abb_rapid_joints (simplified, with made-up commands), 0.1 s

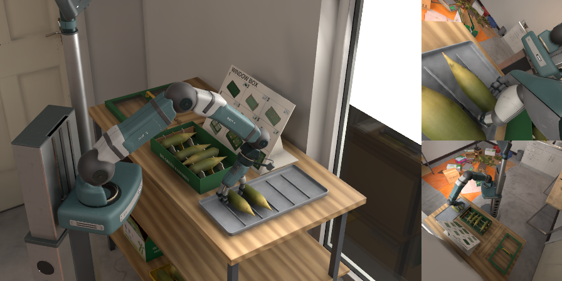R joints -37 51 83 80 167, 440 275 889, -4 14 -99, -68 -73 -7, 50, tips 15 14 124, 23 79 125, 6 79 125. Torso joints 655. Base. Camera 772 -1388 2199, -20 82 -54, 97 24 0
MoveAbsJ [-36.7,50.7,83.2,79.6,167.1], v10, fine, tool0;
g_MoveTo 49.7;
Set_thumb [15.4,14.4,124.3];
Set_index [23.4,78.9,125.2];
Set_middle [6.4,79.3,125.3];
Set_torso [655.1];
Set_base [0.0,0.0,0.0];

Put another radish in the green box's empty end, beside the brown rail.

MoveAbsJ [-36.7,50.7,83.3,79.5,167.1], v20, fine, tool0;
g_MoveTo 47.8;
Set_thumb [15.5,17.2,124.3];
Set_index [23.4,76.5,125.2];
Set_middle [6.4,76.8,125.2];
Set_base [0.2,0.0,0.0];
